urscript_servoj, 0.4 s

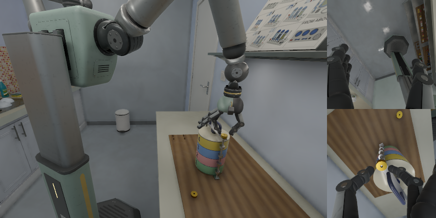R joints 15 129 -72 116 -30 16 -4, 181 -630 1080, 1 0 -100, -14 99 0, 28, tips 0 -24 145, 23 102 129, 0 21 146, -23 102 129. L joints -8 140 22 113 -73 48 -136, 430 361 1371, 0 0 -100, 0 -100 0, 126, tips 0 76 145, 23 -74 147, 0 -74 147, -23 -74 147. Torso joints 905. Base. Camera -412 -633 1367, 85 40 -35, 44 -90 2
servoj([0.2642, 2.2579, -1.2510, 2.0308, -0.5173, 0.2732, -0.0689]) # right
rq_move(198) # right
set_thumb([0.000, -0.024, 0.145]) # right
set_index([0.023, 0.102, 0.129]) # right
set_middle([0.000, 0.021, 0.146]) # right
set_ring([-0.023, 0.102, 0.129]) # right
servoj([-0.1468, 2.4441, 0.3917, 1.9636, -1.2823, 0.8366, -2.3709]) # left
rq_move(0) # left
set_thumb([0.000, 0.076, 0.145]) # left
set_index([0.023, -0.074, 0.147]) # left
set_middle([0.000, -0.074, 0.147]) # left
set_ring([-0.023, -0.074, 0.147]) # left
set_torso([0.905])
set_base([0.000, 0.000, 0.0000])

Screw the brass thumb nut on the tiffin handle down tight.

servoj([0.1279, 2.2924, -1.2319, 2.0381, -0.3864, 0.2866, -0.7728]) # right
rq_move(196) # right
set_thumb([0.000, -0.025, 0.145]) # right
set_index([0.023, 0.103, 0.129]) # right
set_middle([0.000, 0.022, 0.146]) # right
set_ring([-0.023, 0.103, 0.129]) # right
servoj([-0.1454, 2.4443, 0.3917, 1.9641, -1.2831, 0.8375, -2.3712]) # left
set_base([0.000, 0.000, 0.0002])
